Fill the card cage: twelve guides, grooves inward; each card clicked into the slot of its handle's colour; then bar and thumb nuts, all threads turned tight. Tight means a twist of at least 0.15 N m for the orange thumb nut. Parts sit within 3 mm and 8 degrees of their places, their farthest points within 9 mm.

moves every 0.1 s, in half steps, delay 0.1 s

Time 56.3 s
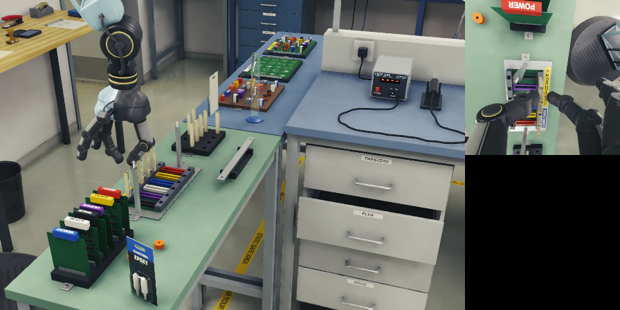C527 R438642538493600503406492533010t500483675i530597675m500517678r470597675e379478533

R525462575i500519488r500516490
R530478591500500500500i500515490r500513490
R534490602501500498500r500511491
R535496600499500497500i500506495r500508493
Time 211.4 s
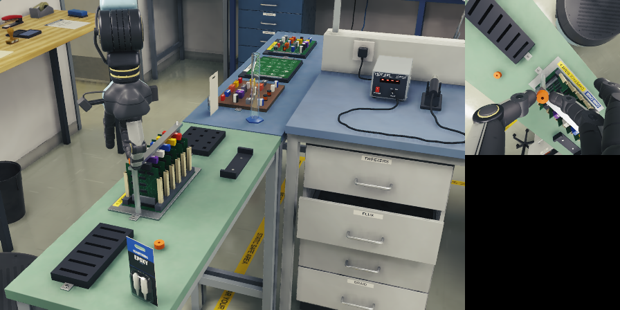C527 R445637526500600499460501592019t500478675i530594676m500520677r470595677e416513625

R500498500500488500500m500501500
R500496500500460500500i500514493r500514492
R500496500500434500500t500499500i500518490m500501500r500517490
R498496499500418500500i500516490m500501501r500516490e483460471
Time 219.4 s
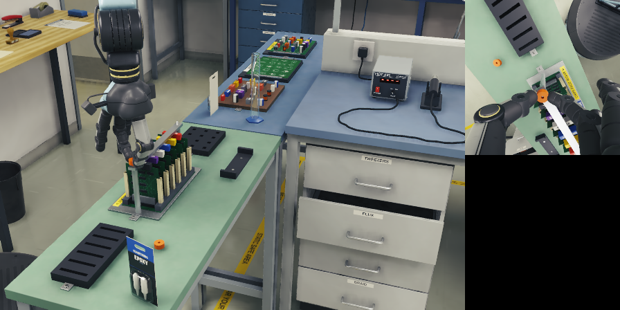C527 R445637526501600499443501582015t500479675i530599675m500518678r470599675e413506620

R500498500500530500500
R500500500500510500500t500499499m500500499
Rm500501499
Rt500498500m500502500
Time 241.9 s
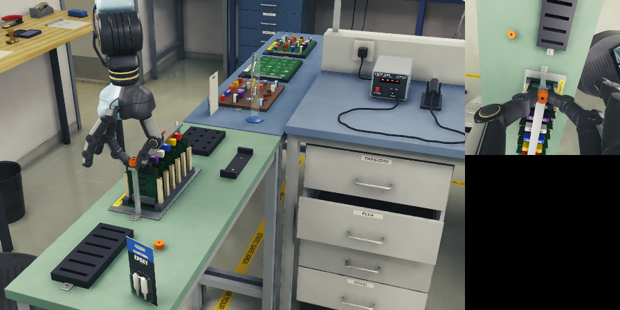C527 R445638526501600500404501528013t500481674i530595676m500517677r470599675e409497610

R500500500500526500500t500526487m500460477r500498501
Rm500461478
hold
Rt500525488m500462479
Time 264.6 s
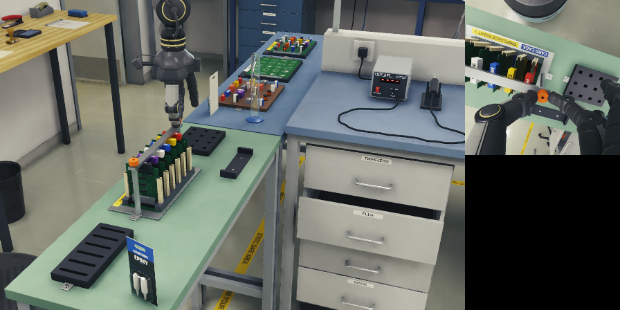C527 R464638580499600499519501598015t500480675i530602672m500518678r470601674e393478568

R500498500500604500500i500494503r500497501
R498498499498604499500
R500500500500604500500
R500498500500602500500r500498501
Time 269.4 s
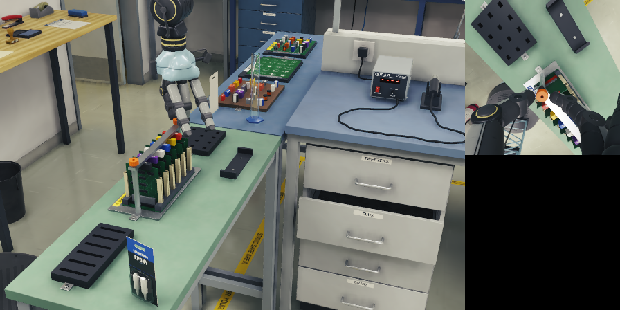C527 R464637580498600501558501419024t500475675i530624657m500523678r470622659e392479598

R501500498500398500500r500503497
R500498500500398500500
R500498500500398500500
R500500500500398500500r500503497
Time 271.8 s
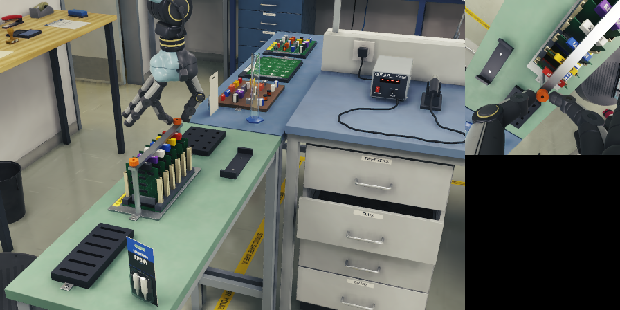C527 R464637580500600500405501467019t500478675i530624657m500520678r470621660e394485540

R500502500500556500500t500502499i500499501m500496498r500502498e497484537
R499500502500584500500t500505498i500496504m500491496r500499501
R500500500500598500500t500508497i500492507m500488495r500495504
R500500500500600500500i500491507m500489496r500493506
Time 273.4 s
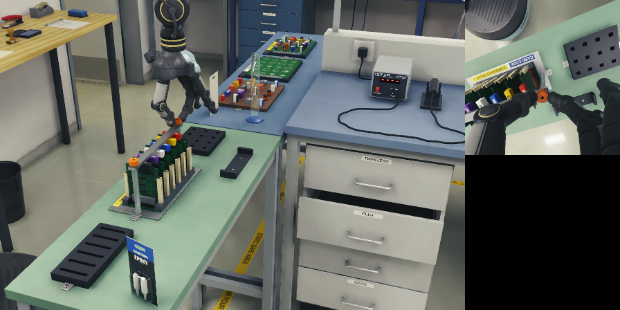C527 R464638580499600499575502566015t500479675i530598675m500518677r470603673e393477575

R498500499500602500500
R498498499500604500500
R498498499500604500500
R500500500500604500500
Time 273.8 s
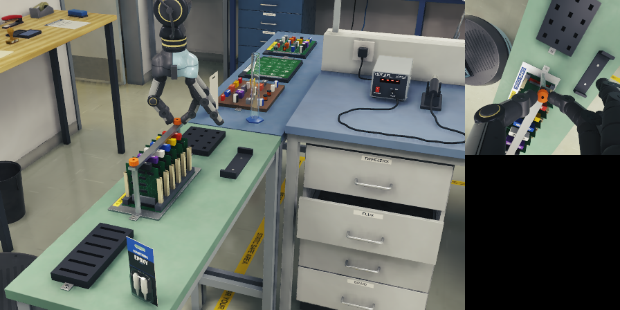C527 R464638580498600500600502496015t500480675i530597676m500518677r470607671e393478583

R500500500500604500500
R500500500500604500500
R498498499500604500500
R498498499498604499500
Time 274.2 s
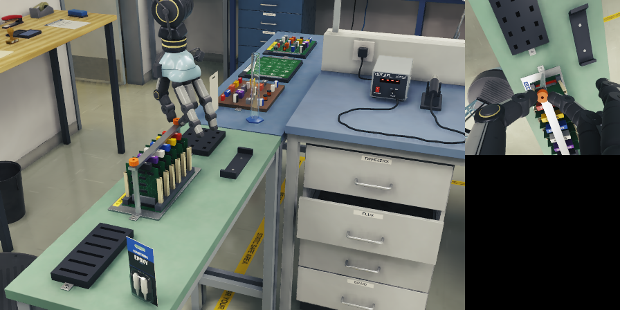C527 R464638580498600501568502427015t500480675i530597676m500518677r470608670e393478592

R500500500500604500500
R500500500500602500500
R498500499500602500500
R499498502499602502500
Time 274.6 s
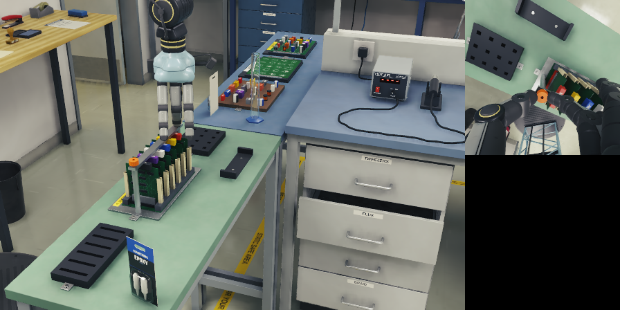C527 R464638580499600502499502400015t500479675i530597676m500518677r470608670e393480601

R500498500499600502500
R500500500498600499500
R500498500498600499500
R500498500500600500500
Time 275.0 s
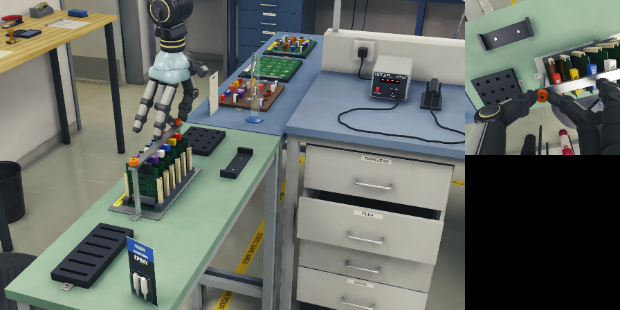C527 R464638580500600501431501428015t500479675i530597676m500518677r470608670e392483612

R500500500500598500500
R500500500498598499500
R500498500498598499500
R500498500500596500500i500499500m500489496
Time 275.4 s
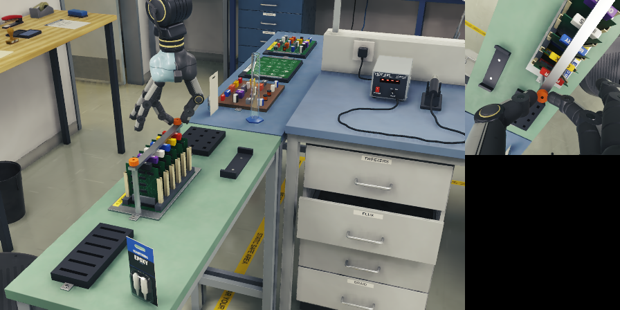C527 R464638580501600500400501493015t500479676i530597676m500518678r470608670e392488623

R500498500500586500500t500503499m500495498
R500500500500570500500t500499500i500501500m500500499e501534552
R500500500500544500500i500501500m500501500e502530546
R500500500500518500500t500499500
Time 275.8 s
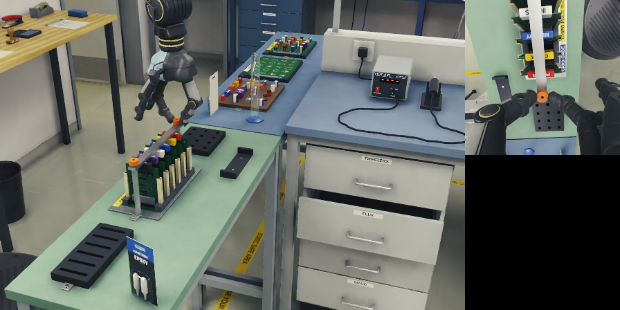C527 R464638580501600500413501549017t500478676i530597676m500519678r470608670e392494634

Rt500499500m500501500
R499498497500500500500t500498500
Rt500498500m500502500
R500500500
R500500500500480500500i500510494r500506496
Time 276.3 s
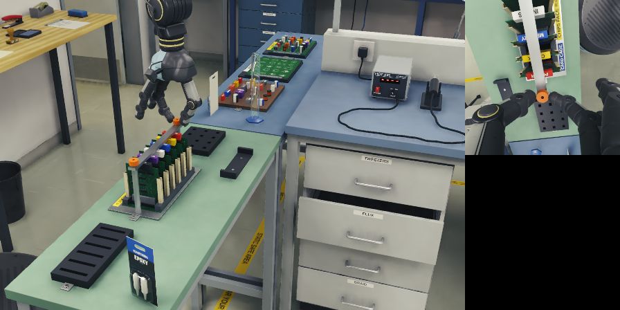C527 R464637580501600500415501553021t500476676i530597676m500521678r470608670e392496637

R500498500500452500500i500515491m500501500r500511491
R501496498500428500500i500516490m500501500
R500498500500412500500t500499500i500516489r500506495
R500500500500406500500i500513490r500506495
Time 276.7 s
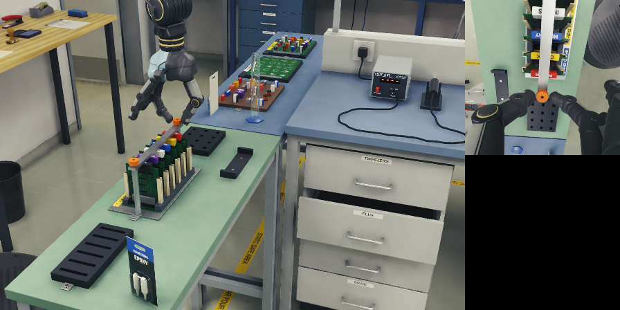C527 R464637580501600500403501524023t500476676i530610668m500522678r470613667e392492632

R500500500500404500500i500510492r500513489
R500500500500402500500
R500498500500402500500
R500498500500402500500i500501499r500505496
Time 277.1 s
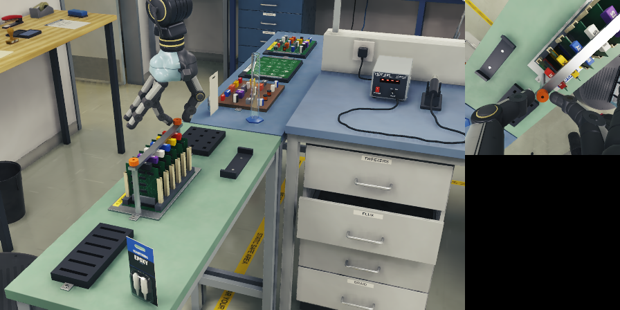C527 R464637580501600501411501455024t500475676i530623658m500522678r470620661e392486621

R500500500500400500500r500504496
R500500500500398500500r500502498
R500500500500398500500
R500498500500398500500
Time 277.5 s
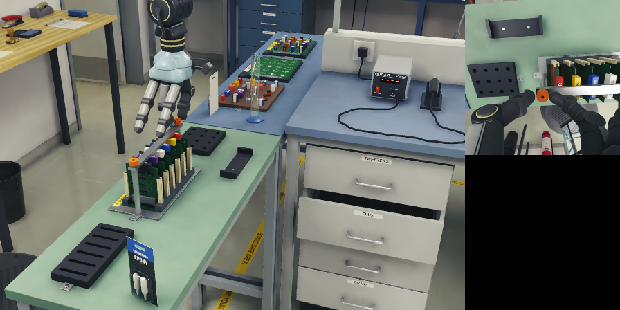C527 R464637580500600501465501406024t500475676i530624657m500522678r470625657e392482610

R500500500502398501500
R498500499502398501500
R498500499500398500500
R500498500500398500500
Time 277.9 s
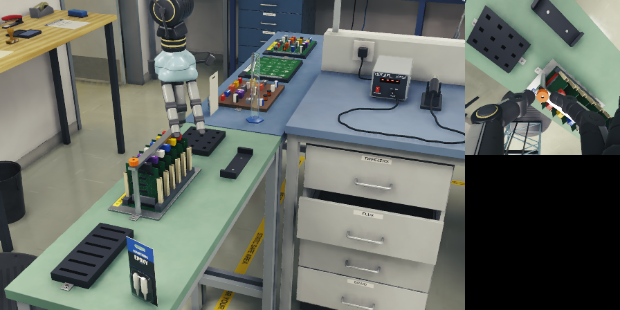C527 R464637580499600501539502408024t500475676i530624657m500522678r470625657e393479599

R500500500500396500500
R501500498500396500500
R498500499500398500500
R499498502500398500500
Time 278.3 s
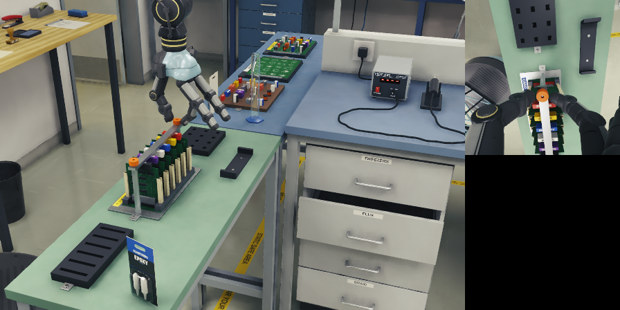C527 R464637580498600500592502462024t500475676i530624657m500522678r470625657e393478590

R500500500500398500500
R500500500500398500500
R500500500499398502500
R500500500499398502500
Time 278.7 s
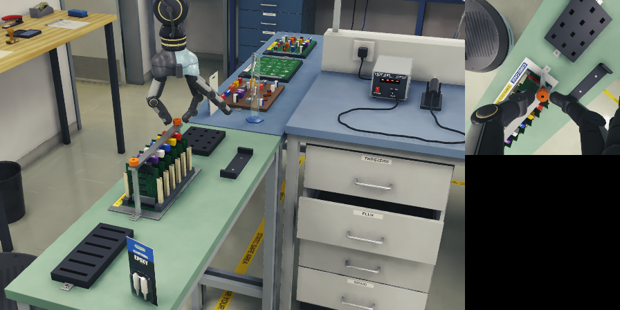C527 R464637580499600499593502536024t500475676i530624657m500522678r470625657e393477582

R500500500502398501500
R498500499502398501500
R498500499500396500500
R500500500500396500500
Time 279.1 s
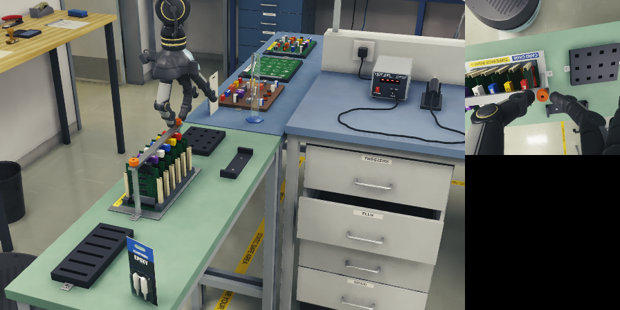C527 R464637580499600499543502590024t500475676i530624657m500522678r470625657e393477573

R500500500500398500500
R501500498500398500500e500506460
R500500500500398500500
R500500500502398501500
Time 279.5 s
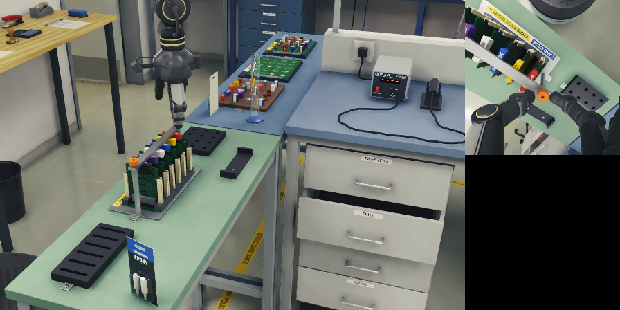C527 R464637580500600498468502595024t500475676i530624657m500522678r470625657e393478564

R500500500502398501500
R500500500500398500500
R499500502500398500500
R500500500500400500500
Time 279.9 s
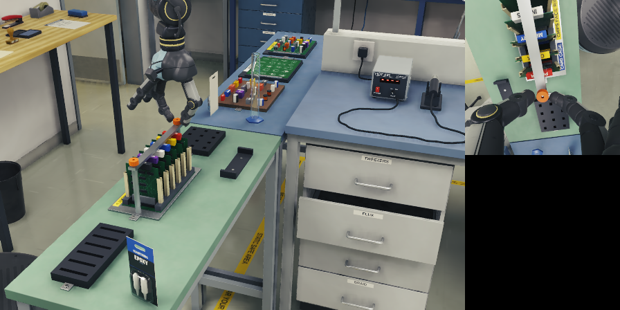C527 R464637580500600499411501546024t500475676i530624657m500522678r470625657e394480553

R501502498501402498500t500501500m500499500
R500504500502416501500t500505500m500496500e504522444
R500504500502438501500e506532429
R500502500500486500500t500502500m500499500e505526445
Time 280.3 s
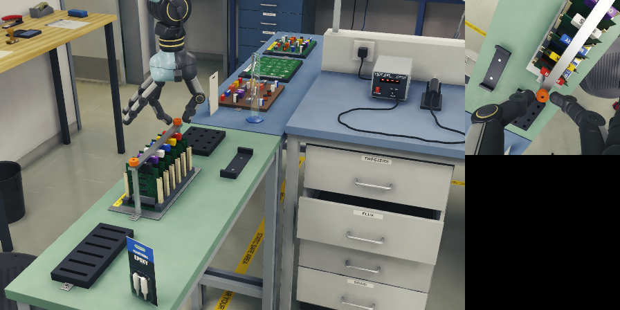C527 R464637580501600501403501477022t500476676i530624657m500521678r470625657e394484542

R500500500500534500500t500503499i500499501m500495499r500498502e501500498
R499500502500570500500t500506498i500494505m500491497r500493506
R499500502500590500500t500508497i500493506m500487495
R500500500500598500500i500492506r500492506
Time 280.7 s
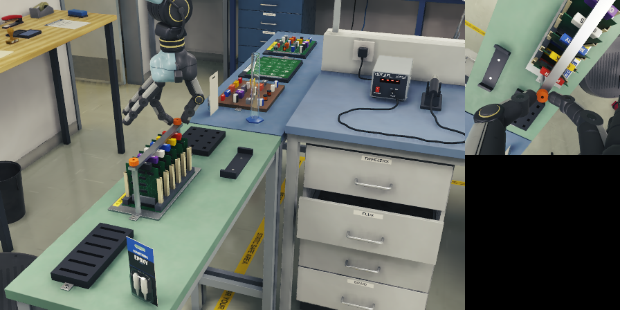C527 R464638580500600500400501492016t500479676i530623658m500519678r470623659e395485539

R500498500500600500500t500509497i500492506m500488496r500492506
R500498500500600500500t500508497i500492506r500492506
R500498500500600500500i500492505r500492505
R500500500500600500500i500492505r500492505
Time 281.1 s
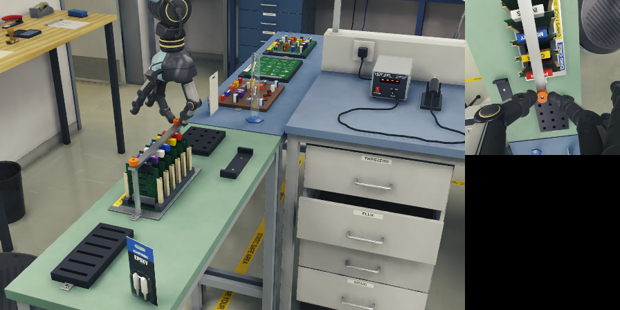C527 R464638580501600500421500561015t500479675i530613666m500518678r470613666e394481550

R500500500497600501500i500492505r500492505
R500498500499602502500i500492505r500492505
R500498500500604500500i500492505r500492505
R498498499500604500500
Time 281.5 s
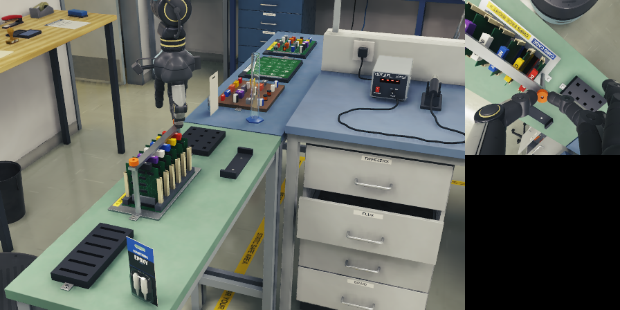C527 R464638580499600499483501599015t500479675i530604672m500518678r470604672e394479561

R498500499500604500500
R500500500500604500500
R498498499499604502500r500500499
R498498499499604502500
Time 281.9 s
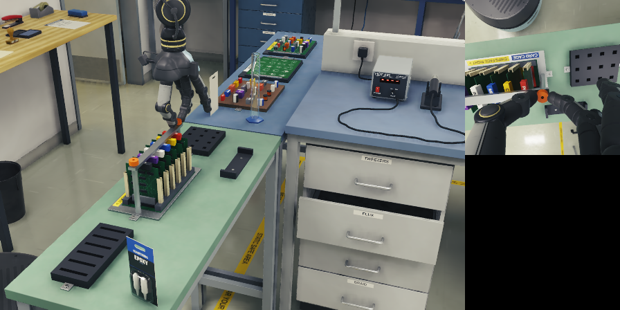C527 R464638580499600499557501582015t500480675i530598675m500518678r470598676e394478571

R500500500498604499500
R498500499498604499500m500487495r500497501
R500498500500604500500
R500498500500604500500
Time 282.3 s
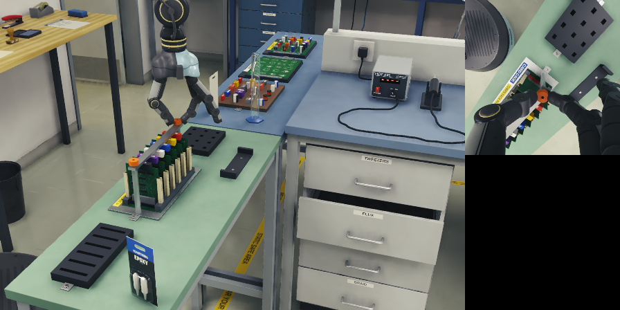C527 R464638580498600499598502519015t500480675i530598675m500518678r470598675e393478580

R500500500500604500500
R499500502500604500500
R501500503500604500500
R499500502500606500500
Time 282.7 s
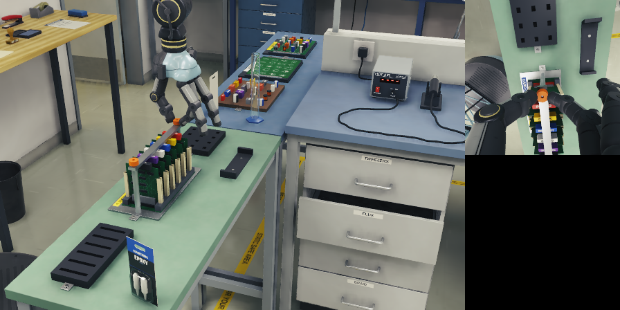C527 R464638580498600501584502446015t500479675i530598675m500518678r470595676e393478588

R500498500500606500500
R500500500500606500500
R500500500500606500500
R496500500499606502500
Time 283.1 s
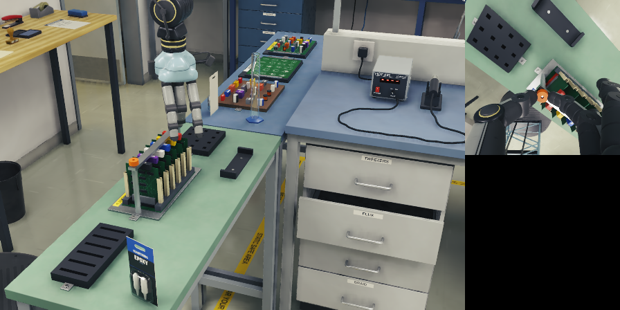C527 R464638580499600502522502402016t500479675i530598675m500518678r470595676e393479597

R493500501499604502500
R497500501498604499500
R497502501500604500500
R494502504499602502500
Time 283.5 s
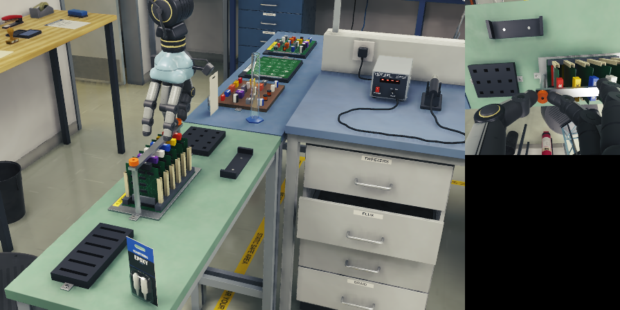C527 R465638580501600502448502415014t500480675i530598675m500518678r470595676e392482608

R493500505499600502500
R496502503500600500500
R497502501500600500500
R497502505500598500500
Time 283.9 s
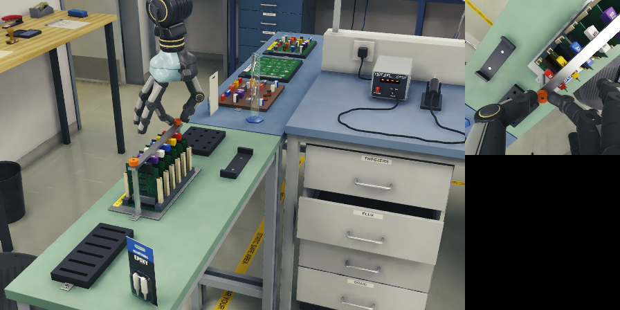C527 R464637580501600501404501473014t500480675i530598675m500518678r470595676e392486619

R500502509500594500500
R500502509502582501500
R500502504501564503500e504542564
R502502505499536502500
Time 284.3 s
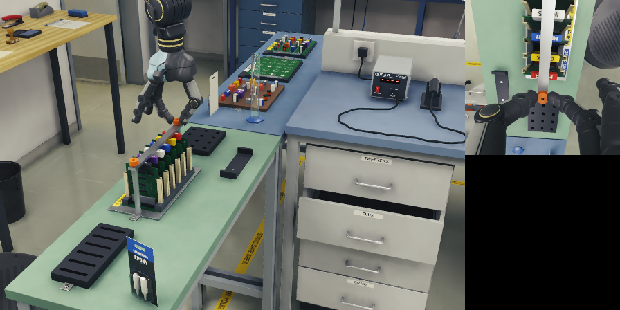C527 R464637579501600500408501539014t500480675i530598675m500518678r470595676e392491630

Rt500506498i500500499
hold
Ri500499500
R501500503500500500500t500505499i500497501
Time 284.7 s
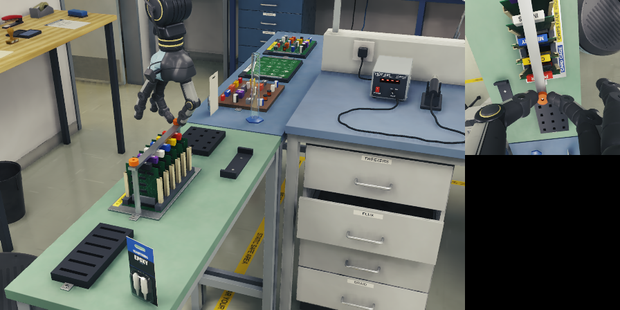C527 R464637579501600499415501553012t500481675i530597675m500517677r470595676e392495636

hold
hold
Rm500488495
Rm500490496
R504502504500494500500t500502499m500496498
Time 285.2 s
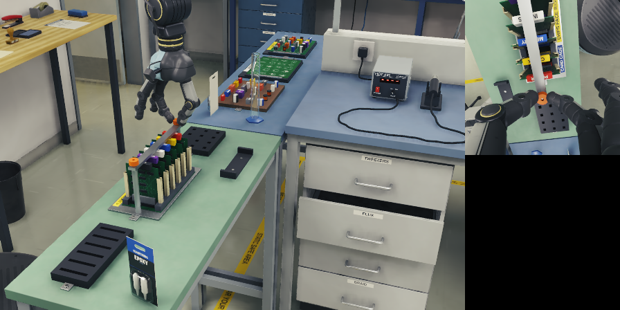C527 R463637579501600499415501553012t500481675i530595676m500517677r470595676e392495636

R505504507502488501500t500499500m500501500
R504502509502470501500
R503500508500448500500t500499500
R504500506500426500500t500498500m500500499
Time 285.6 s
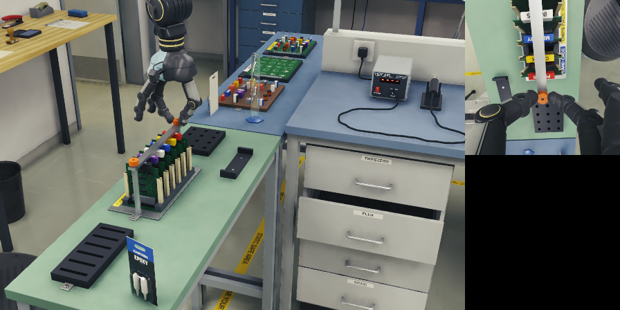C527 R464637579501600499408501540015t500480675i530595676m500519678r470595676e392494634

R502500505502410501500t500497500m500502500
R501500503502402501500t500497500m500502500
R500500500500400500500m500502500
R500500500500400500500t500499500
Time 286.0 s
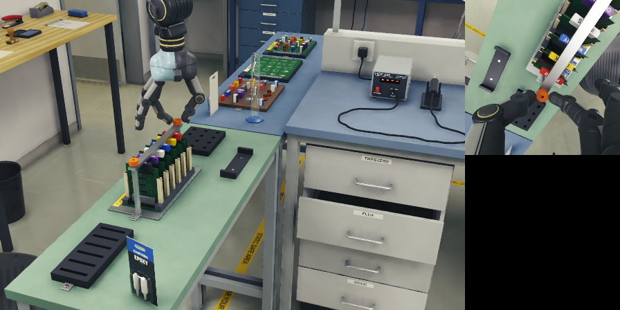C527 R464637580501600501403501477020t500477675i530595676m500521678r470595676e392488625

R500500500502400501500
R500498500502400501500i500514493r500514493
R500500500500400500500t500499500i500517491m500501500r500520489
R500500500500398500500i500517490r500522486
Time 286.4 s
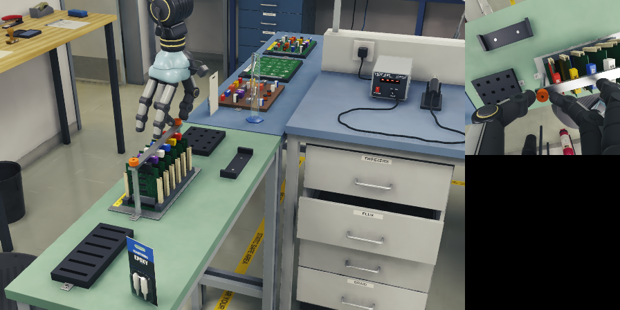C527 R464637580500600501444501417022t500476675i530602673m500522678r470602673e392483613

R500500500500398500500i500516489r500515489
R500498500502400501500i500514490r500511491
R500500500502400501500i500510492
R500500500500396500500r500504497
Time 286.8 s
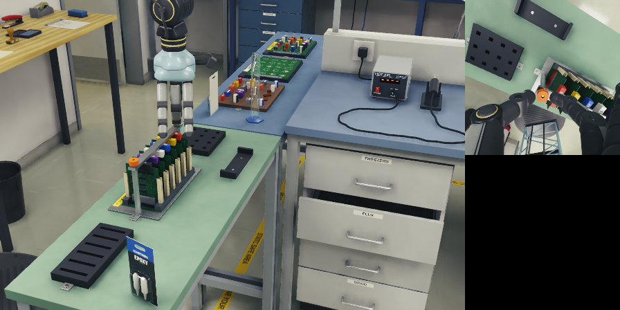C527 R464637580499600501516501401023t500476675i530622660m500522678r470621660e393480603

R498500499500394500500i500503497r500502498
R498500499502394501500
R500500500502396501500
R500500500500396500500
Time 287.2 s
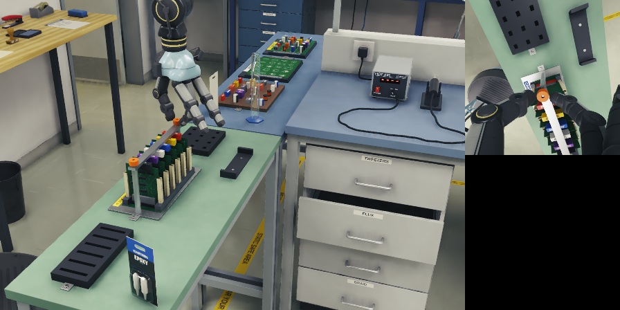C527 R464637580498600501581502442023t500476675i530622659m500522678r470624657e393478593

R500502500500394500500
R500506500500404500500t500502500i500503497m500498500
R501506498502424501500t500504500m500496500
R499504502502454501500
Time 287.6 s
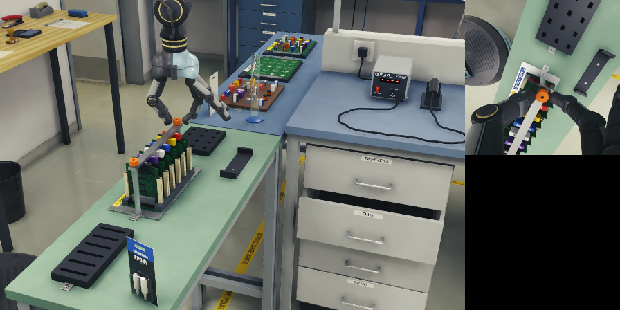C527 R464638580498600499599502511022t500476675i530622660m500522678r470624657e394478584

Rt500504500i500503497m500496500
R500500500500508500500t500504499m500493498r500500501
R500500500500524500500t500516494i500499500m500475489r500496503
R500502500500532500500t500526487i500496503m500461478r500493506
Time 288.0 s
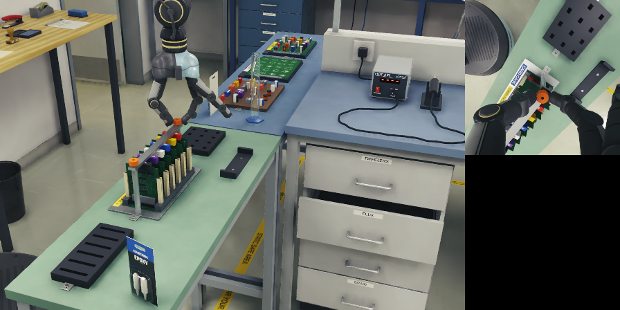C527 R464638580498600500598502520017t500478676i530621660m500519678r470625657e394478582

R500500500500538500500t500527486i500494505m500460476r500493506
R500500500500532500500t500527487i500495504m500461478r500492506
Ri500496503r500492506
R500498500t500527487i500496503m500460477r500492506
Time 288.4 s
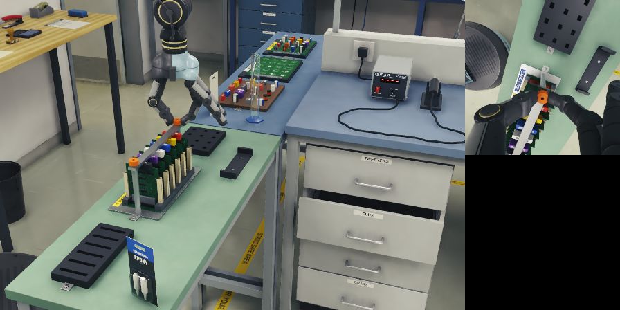C527 R464639580498600500600502497013t500481675i530613667m500517676r470615664e394478585

Rr500492505
Rr500492505
R500498500500508500500i500498501r500492505
R500498500500522500500r500492505
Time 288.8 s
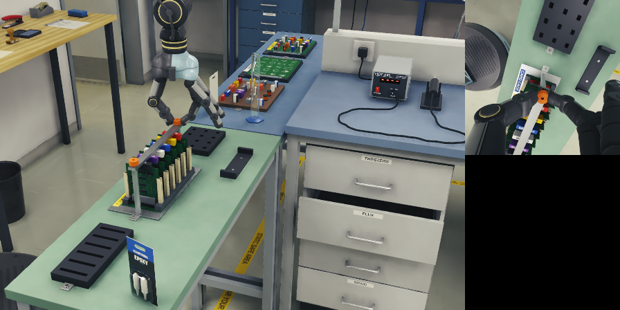C527 R464639580498600500600502497013t500481675i530609670m500517676r470606671e394478585

R500498500500524500500r500492504
Ri500497502m500460478r500495502
hold
Ri500496502r500497501
